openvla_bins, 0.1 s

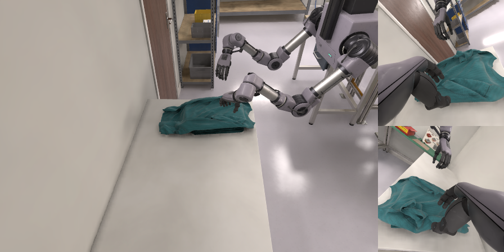R 234 -317 1587, 1 82 57, -36 53 -76, 45, tips 15 17 125, 23 77 125, 5 77 125, -13 77 121, -34 78 109. L 232 -102 1354, 1 65 76, 43 69 -59, 45, tips 15 -17 124, 23 -77 125, 5 -78 125, -13 -77 122, -34 -78 109. Base. Camera 1868, -6 -74 -67

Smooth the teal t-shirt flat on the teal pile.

131 132 126 128 125 125 122 128 128 128 128 128 128 128 128 128 128 128 128 128 128 128 125 127 133 127 128 129 122 128 128 128 128 128 128 128 128 128 128 128 128 128 128 128 128 128 128
